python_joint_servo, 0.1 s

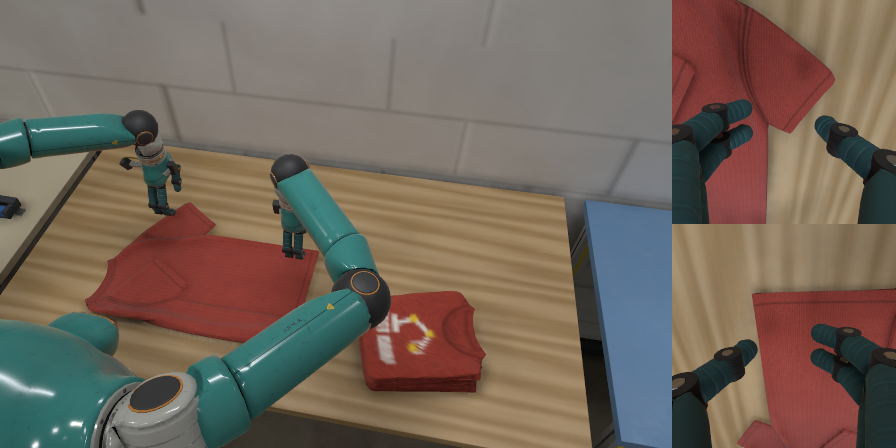R joints 76 55 -59 85 78 -86 -139, 559 -230 116, 13 2 -99, -99 -5 -13, 44, tips 0 -31 145, 12 30 147, -12 30 147. L joints 103 34 -98 61 -77 69 50, 606 101 118, 12 1 -99, 99 7 12, 51, tips 0 34 146, 12 -34 147, -12 -34 147. Torso joints 478. Base. Camera -154 -503 1049, 63 17 -76, 25 -97 -1
right.servo_j([1.324, 0.953, -1.032, 1.479, 1.357, -1.500, -2.420])
right.gripper.move(0.044)
right.move_thumb(0.000, -0.031, 0.145)
right.move_index(0.012, 0.030, 0.147)
right.move_middle(-0.012, 0.030, 0.147)
left.servo_j([1.797, 0.601, -1.709, 1.073, -1.340, 1.208, 0.871])
left.gripper.move(0.051)
left.move_thumb(0.000, 0.034, 0.146)
left.move_index(0.012, -0.034, 0.147)
left.move_middle(-0.012, -0.034, 0.147)
torso.move(0.478)
base.move(0.000, 0.000, 0.000)

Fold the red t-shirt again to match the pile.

right.servo_j([1.345, 0.916, -1.036, 1.398, 1.351, -1.497, -2.460])
right.gripper.move(0.042)
left.servo_j([1.784, 0.520, -1.692, 0.898, -1.324, 1.236, 0.782])
left.move_index(0.012, -0.033, 0.147)
left.move_middle(-0.012, -0.033, 0.147)
